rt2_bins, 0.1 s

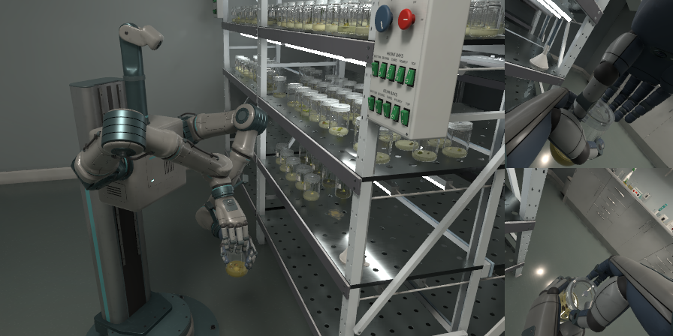R 438 -64 115, -1 0 -100, 81 -58 -1, 55, tips 20 10 123, 22 82 123, 2 79 123, -13 70 119, -27 76 107. L 449 -79 68, 41 -86 -30, -90 -43 0, 45, tips 16 -16 122, 21 -79 122, 4 -74 123, -11 -78 119, -27 -81 106. Camera 940 -923 729, -43 83 -36, 88 47 0

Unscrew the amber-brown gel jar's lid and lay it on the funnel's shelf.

0 128 128 128 128 128 159 144 127 128 128 128 128 128 128 128 128 128 128 128 128 128 128 128 128 128 128 128 128 173 128 128 128 128 128 128 128 128 128 128 128 128 128 128 128
